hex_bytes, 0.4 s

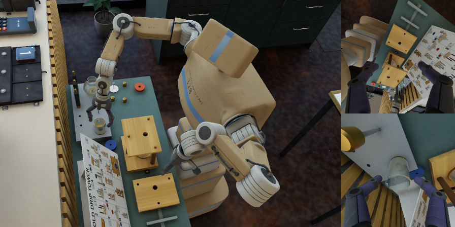R -168 1366 823, -10 94 -33, 96 0 -27, 73, tips 0 -45 146, 0 45 147. L 156 1119 510, -12 98 13, -72 0 -69, 90, tips 0 54 146, 0 -53 147. Base. Camera 1436, 11 83 55, 99 -13 0

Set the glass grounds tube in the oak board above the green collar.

7F780580F7E68008097DE8008448008007C08007F87F980580080080047F800800800800800800800800800
